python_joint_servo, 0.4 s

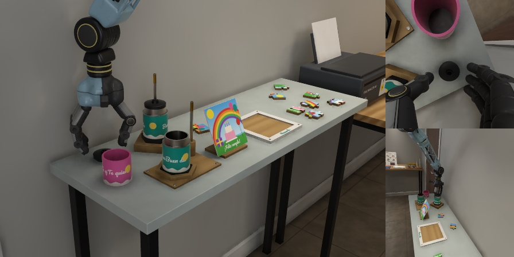R joints 12 82 -1 61 3 36 -36, 852 -175 902, 1 1 -100, 93 36 1, 74, tips 0 -50 176, 30 47 178, 0 48 178, -30 47 178. Torso joints 858. Camera 481 843 1398, 12 -91 -40, -99 -14 2
arm.servo_j([0.207, 1.433, -0.026, 1.073, 0.059, 0.628, -0.628])
arm.gripper.move(0.074)
arm.move_thumb(0.000, -0.050, 0.176)
arm.move_index(0.030, 0.047, 0.178)
arm.move_middle(0.000, 0.048, 0.178)
arm.move_ring(-0.030, 0.047, 0.178)
torso.move(0.858)

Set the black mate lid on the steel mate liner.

arm.servo_j([0.207, 1.483, -0.024, 1.030, 0.058, 0.619, -0.626])
arm.gripper.move(0.065)
arm.move_thumb(0.000, -0.045, 0.176)
arm.move_index(0.030, 0.045, 0.178)
arm.move_middle(0.000, 0.046, 0.178)
arm.move_ring(-0.030, 0.045, 0.178)
